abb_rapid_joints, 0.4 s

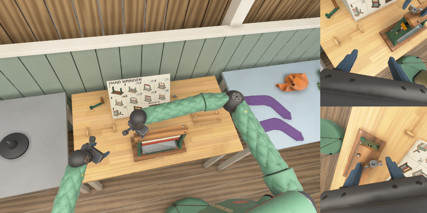R joints 93 -3 -93 88 -87 86 -36, 653 325 255, 0 0 -100, 81 59 0, 60. L joints 93 97 -95 120 -76 57 -30, 602 542 275, 38 -42 -83, -74 -67 0, 78. Torso joints 683. Base. Camera 222 437 1462, 42 -21 -89, -27 -96 10
T_ROB_R: MoveAbsJ [92.9,-2.6,-93.5,87.9,-87.4,86.2,-35.7], vmax, fine, tool0;
T_ROB_R: g_MoveTo 59.7;
T_ROB_L: MoveAbsJ [93.4,97.1,-95.3,120.3,-75.8,57.4,-29.7], vmax, fine, tool0;
T_ROB_L: g_MoveTo 78.3;
Set_torso [683.5];
Set_base [0.0,0.0,0.0];

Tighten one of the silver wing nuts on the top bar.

T_ROB_R: MoveAbsJ [93.0,-2.5,-93.5,87.9,-87.4,86.3,-35.7], vmax, fine, tool0;
T_ROB_R: g_MoveTo 27.8;
Set_base [0.0,0.1,0.0];
